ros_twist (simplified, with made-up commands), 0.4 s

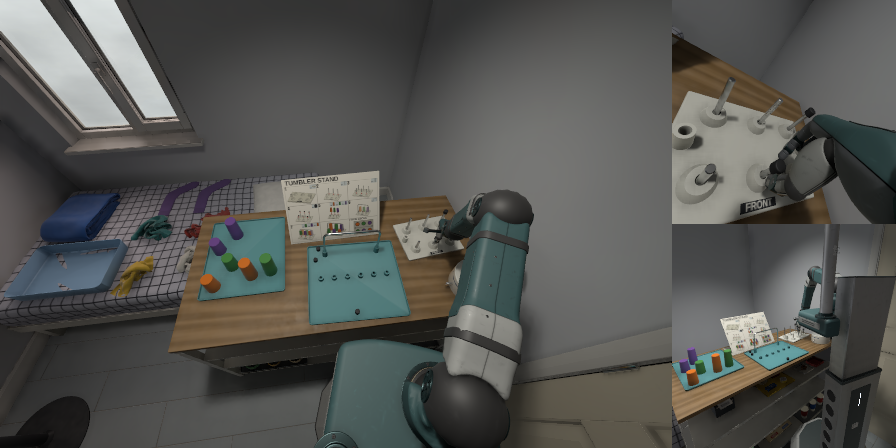R 687 -127 81, 0 0 -100, 97 -23 0, 14, tips 15 26 124, 15 68 126, 7 42 67. Base. Camera 13 188 959, 60 12 -79, 20 -98 0

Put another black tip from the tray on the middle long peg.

twist: {linear: {x: -0.015, y: 0.015, z: 0.056}, angular: {x: 0.01, y: 0.00, z: 0.03}}
gripper: {position: 0.015}
thumb: {thumb_x: 0.000, thumb_y: 0.000, thumb_z: 0.000}
index: {index_x: 0.000, index_y: 0.000, index_z: 0.000}
middle: {middle_x: 0.000, middle_y: 0.000, middle_z: 0.002}
cmd_vel: {linear: {x: 0.000, y: 0.000}, angular: {z: 0.000}}
